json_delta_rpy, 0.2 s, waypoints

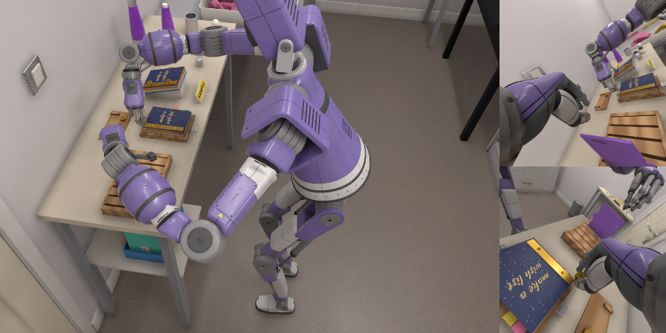R 552 -119 933, 1 0 -100, -26 97 0, 12, tips 15 33 124, 24 61 125, 6 59 125, -10 42 56. L 518 127 1056, 24 -39 -89, -47 75 -46, 13, tips 15 -33 124, 24 -61 125, 7 -61 125, -10 -40 66. Base. Camera 27 939 2012, 8 -64 -77, -99 -15 2

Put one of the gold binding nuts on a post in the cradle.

{"right": {"position": {"x": -31.6, "y": -4.8, "z": -12.0}, "rotation": {"roll": -0.3, "pitch": 0.6, "yaw": 22.4}, "grip": 0.00, "thumb": {"thumb_x": 0.7, "thumb_y": 11.5, "thumb_z": -3.7}, "index": {"index_x": -1.3, "index_y": -7.6, "index_z": -2.3}, "middle": {"middle_x": 0.3, "middle_y": -4.9, "middle_z": -2.4}, "ring": {"ring_x": 0.0, "ring_y": 0.0, "ring_z": -0.1}}, "left": {"position": {"x": -0.5, "y": 0.2, "z": 1.0}, "rotation": {"roll": 0.5, "pitch": 0.2, "yaw": 0.2}, "thumb": {"thumb_x": 0.1, "thumb_y": -0.3, "thumb_z": 0.0}, "index": {"index_x": 0.0, "index_y": -0.1, "index_z": 0.0}, "middle": {"middle_x": 0.0, "middle_y": 0.8, "middle_z": -0.1}, "ring": {"ring_x": 0.0, "ring_y": -0.1, "ring_z": -1.1}}, "base": {"forward": -0.5, "left": -0.1, "turn_left": 0.0}}
